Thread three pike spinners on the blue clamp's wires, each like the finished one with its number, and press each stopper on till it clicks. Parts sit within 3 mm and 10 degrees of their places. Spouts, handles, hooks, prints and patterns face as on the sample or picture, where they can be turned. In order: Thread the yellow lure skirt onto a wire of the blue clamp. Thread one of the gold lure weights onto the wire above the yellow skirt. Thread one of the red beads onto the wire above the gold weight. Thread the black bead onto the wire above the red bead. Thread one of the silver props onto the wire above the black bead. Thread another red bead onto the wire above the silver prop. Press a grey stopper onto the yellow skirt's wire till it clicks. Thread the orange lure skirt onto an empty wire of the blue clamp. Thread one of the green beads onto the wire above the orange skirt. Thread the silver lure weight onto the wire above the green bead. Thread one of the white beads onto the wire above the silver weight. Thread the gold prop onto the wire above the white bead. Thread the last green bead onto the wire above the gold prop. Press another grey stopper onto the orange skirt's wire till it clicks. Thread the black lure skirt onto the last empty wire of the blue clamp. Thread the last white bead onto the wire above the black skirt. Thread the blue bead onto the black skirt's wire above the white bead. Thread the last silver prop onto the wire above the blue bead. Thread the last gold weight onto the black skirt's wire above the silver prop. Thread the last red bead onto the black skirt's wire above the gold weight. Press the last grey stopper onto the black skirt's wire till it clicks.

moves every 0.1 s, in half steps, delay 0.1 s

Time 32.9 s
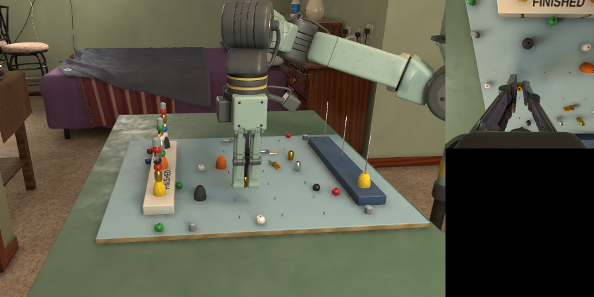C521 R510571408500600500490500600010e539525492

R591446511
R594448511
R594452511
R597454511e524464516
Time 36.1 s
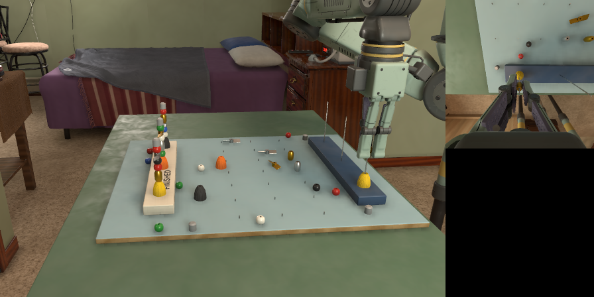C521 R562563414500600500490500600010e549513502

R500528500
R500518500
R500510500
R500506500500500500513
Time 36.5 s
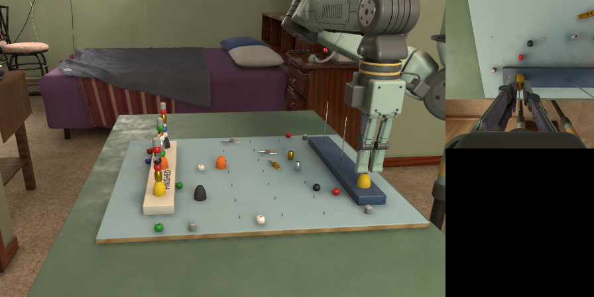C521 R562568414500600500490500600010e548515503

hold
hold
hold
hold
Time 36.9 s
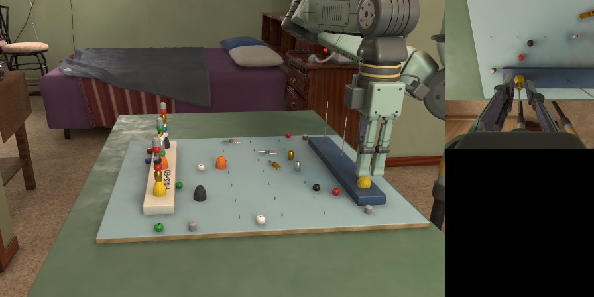C521 R562569414500600500490500600023e548516503

hold
R500478500500500500504
R497452500500502500500
R489426499
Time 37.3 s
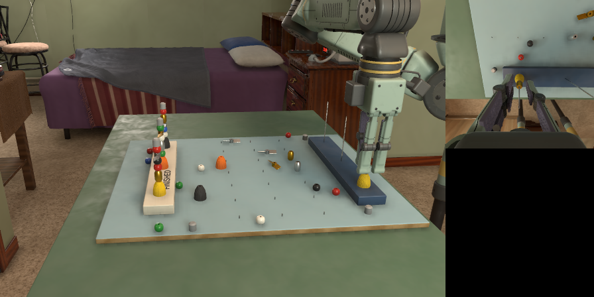C521 R562566414500600500490500600027e548515503

R479414500500504500500
R465432499500506500500
R456466498500506500500
R453512498502506499500
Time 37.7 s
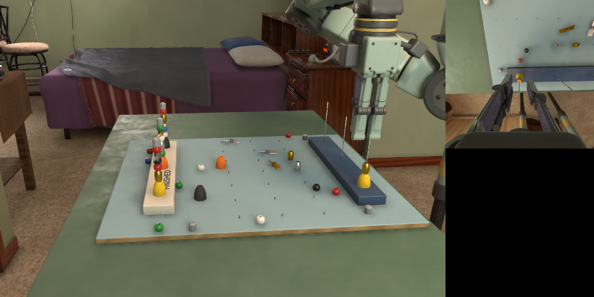C521 R557551414500600500494500600027e550510502

R459550498500506500500e494520505
R470576499e494526508
R482584500501502502500e490532506
R494568500500502500500e491528505
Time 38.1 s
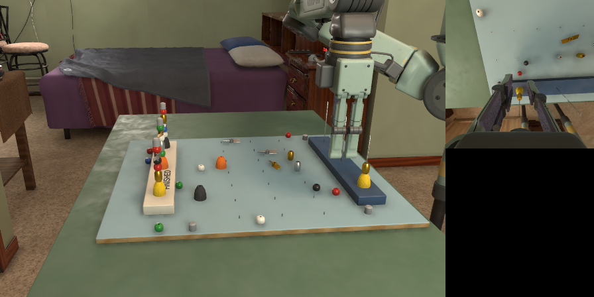C521 R549562413500600500497500600027e549514503

R499546498
R500524500
R500514500
hold
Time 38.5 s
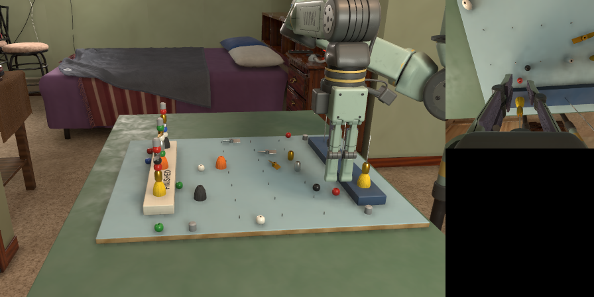C521 R548571413501600500498500600027e547518503

R500502500
hold
hold
R501518502
R501532502
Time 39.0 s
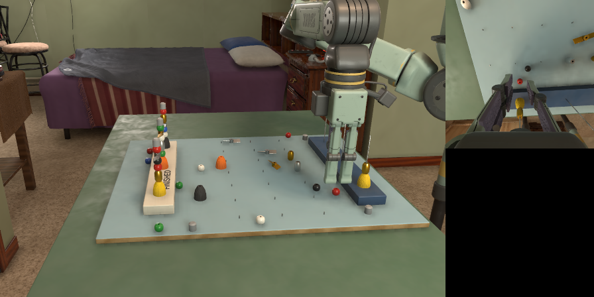C521 R548572413500600500498500600027e547519503

R500536500
R500526500
R500518500
R500510500
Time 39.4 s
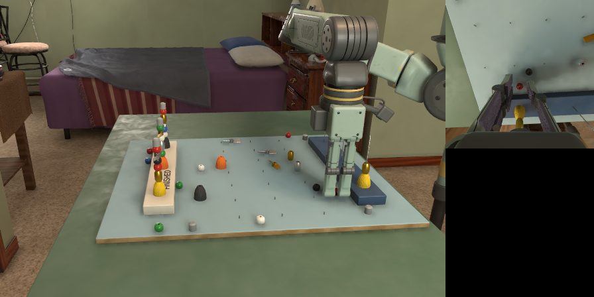C521 R549578413501600500498500600027e546522504

R500506500
hold
R500500500
R500500500501500502481
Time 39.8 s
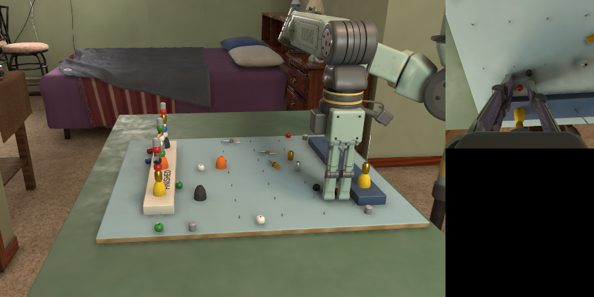C521 R548580413500600500498500600027e546522504

hold
R500500500500500500500
hold
hold
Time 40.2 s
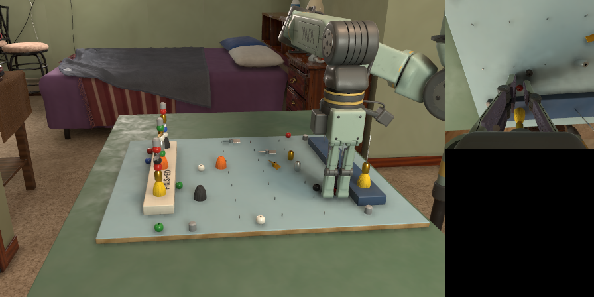C521 R548580413500600500498500600013e546522503

hold
hold
hold
R500488500
R500470500
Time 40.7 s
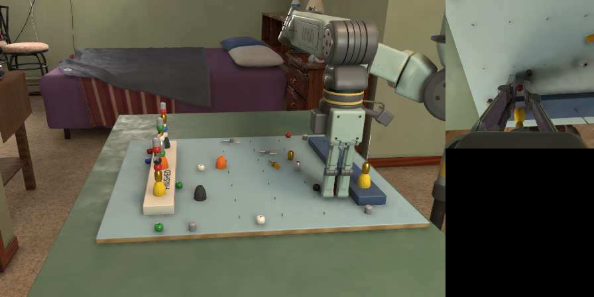C521 R548579413500600500498500600013e546522504

R500444500
R500422500
R500412500
R506412500500498500500
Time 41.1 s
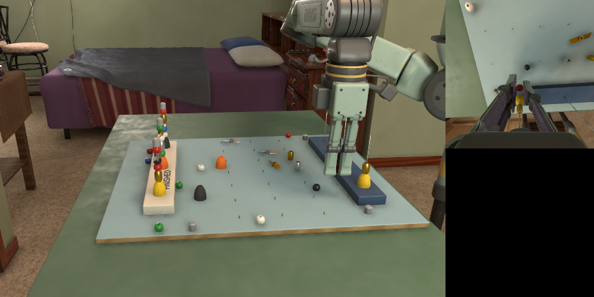C521 R549567413500600500498500600013e548518503

R521416500500496500500
R540422500500494500500
R548442501502492499500
R548464501502492499500
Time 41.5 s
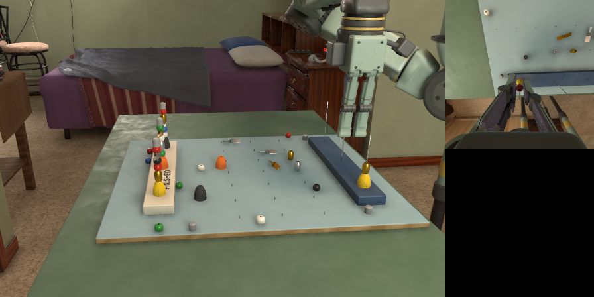C521 R554550413499600499495501600013e550511502

R535490501502494499500
R520508501500496500500
R508514501e501502504
R503512500e503500503
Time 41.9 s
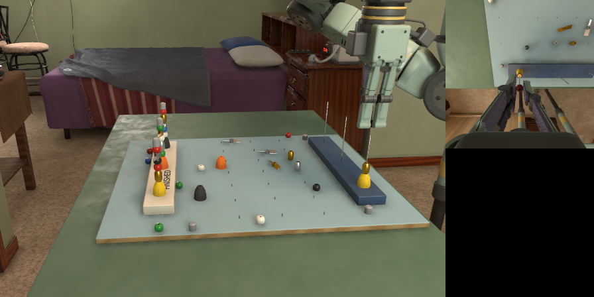C521 R560548414500600500490500600013e551508501

hold
hold
hold
R500502500
R499506498
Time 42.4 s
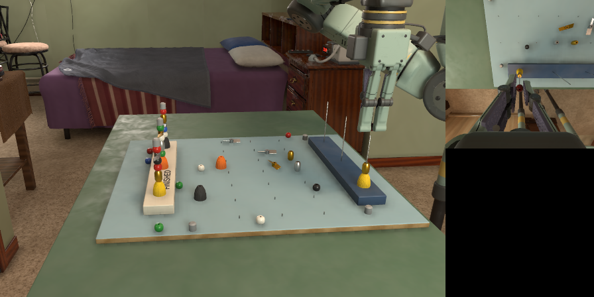C521 R561549414500600500491500600013e551508501

R499510498
R500510500
R501510502
R500510500
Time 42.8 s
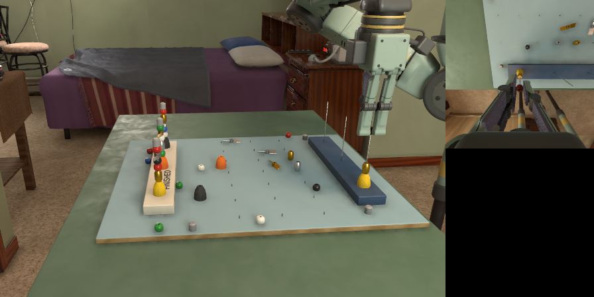C521 R560551413500600500491500600013e551509501

R500508500
hold
hold
hold
R500516500
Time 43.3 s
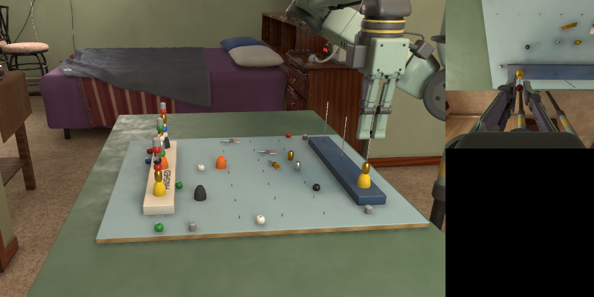C521 R561552414500600500491500600013e551510502

R500532500
R500544500
R500544500
R500534500
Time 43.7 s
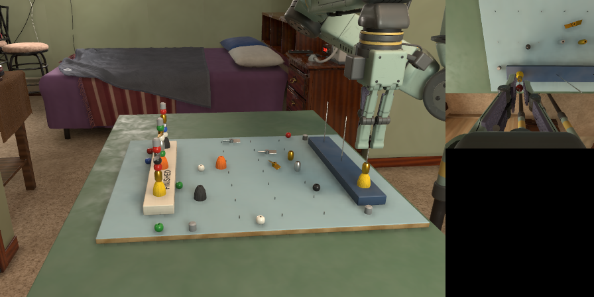C521 R561558413500600500491500600013e550512502

R500524500
R500512500
R500508500500500500511
hold
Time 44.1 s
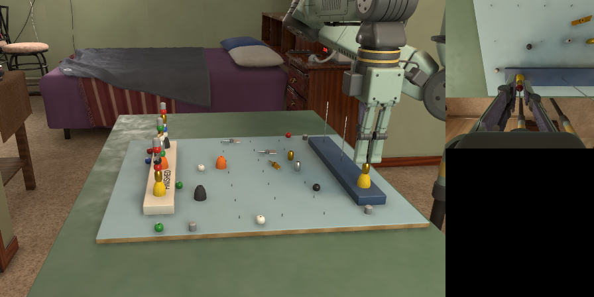C521 R560564413500600500491500600013e549514502

hold
hold
hold
hold
